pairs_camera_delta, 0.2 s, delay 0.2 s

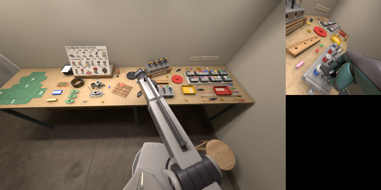R 86 -65 924, 0 58 82, 100 -2 2, 19, tips 15 30 122, 23 65 123, 6 65 122, -8 28 64, -17 31 56. Base. Camera 1678, 0 -58 -82

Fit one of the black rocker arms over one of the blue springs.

position x=+0 y=+0 z=+0 rotation rx=+0.0 ry=-0.2 rz=-0.4 grip=+2 thumb thumb_x=+0 thumb_y=-1 thumb_z=+0 index index_x=+0 index_y=+1 index_z=+0 middle middle_x=+0 middle_y=+1 middle_z=+0 ring ring_x=-1 ring_y=+0 ring_z=+0 little little_x=+1 little_y=+0 little_z=+2 | base forward=+0 left=+0 turn_left=+0.0
